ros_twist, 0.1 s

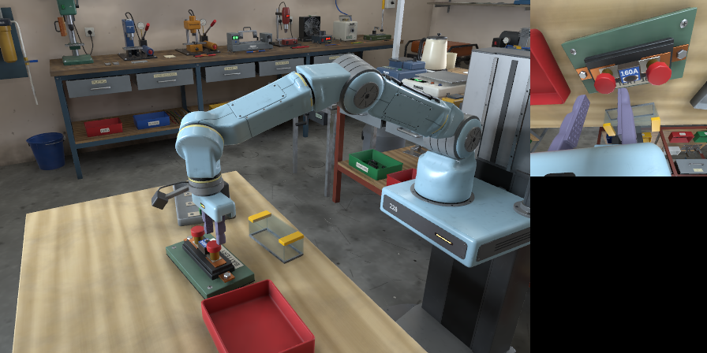R 743 23 955, 0 1 -100, 16 -99 -1, 40. Base. Camera 945 729 1399, -38 -82 -42, -90 43 -2

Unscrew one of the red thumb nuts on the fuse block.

twist: {linear: {x: 0.011, y: -0.002, z: -0.008}, angular: {x: 0.01, y: 0.05, z: -0.09}}
gripper: {position: 0.040}
cmd_vel: {linear: {x: 0.000, y: 0.000}, angular: {z: 0.00}}
